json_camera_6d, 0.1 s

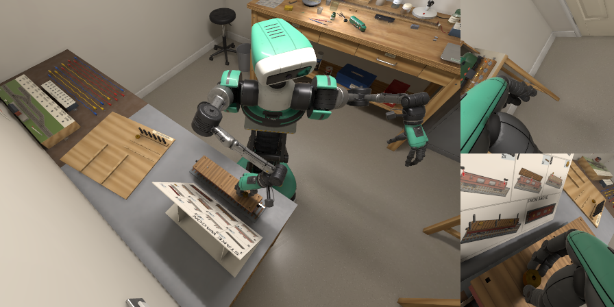R 69 176 944, 0 53 85, -98 -17 11, 19, tips 16 30 124, 24 64 125, 6 64 125, -10 43 56, -22 42 51. L 712 -5 910, 5 54 84, -28 -80 53, 96, tips 15 12 123, 21 -106 124, 4 -106 125, -13 -107 122, -28 -104 102. Base. Camera 1826, -5 -55 -84
{"right": {"position": [0.069, 0.176, 0.944], "rotation": [-0.201, 0.830, -0.521, -0.980, -0.168, 0.110], "gripper": 0.019, "thumb": [0.016, 0.030, 0.124], "index": [0.024, 0.064, 0.125], "middle": [0.006, 0.064, 0.125], "ring": [-0.010, 0.043, 0.056], "little": [-0.022, 0.042, 0.051]}, "left": {"position": [0.712, -0.005, 0.910], "rotation": [-0.959, 0.260, -0.109, -0.277, -0.799, 0.534], "gripper": 0.096, "thumb": [0.015, 0.012, 0.123], "index": [0.021, -0.106, 0.124], "middle": [0.004, -0.106, 0.125], "ring": [-0.013, -0.107, 0.122], "little": [-0.028, -0.104, 0.102]}, "base": [0.000, 0.000, 0.000]}

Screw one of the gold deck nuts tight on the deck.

{"right": {"position": [0.068, 0.177, 0.943], "rotation": [-0.131, 0.835, -0.535, -0.991, -0.113, 0.067], "gripper": 0.019, "thumb": [0.016, 0.030, 0.123], "index": [0.024, 0.065, 0.125], "middle": [0.006, 0.064, 0.124], "ring": [-0.010, 0.042, 0.056], "little": [-0.021, 0.041, 0.051]}, "left": {"position": [0.712, -0.005, 0.910], "rotation": [-0.959, 0.260, -0.109, -0.277, -0.799, 0.534], "gripper": 0.096, "thumb": [0.015, 0.012, 0.123], "index": [0.021, -0.106, 0.124], "middle": [0.004, -0.106, 0.125], "ring": [-0.013, -0.107, 0.122], "little": [-0.028, -0.104, 0.102]}, "base": [0.000, 0.000, 0.000]}
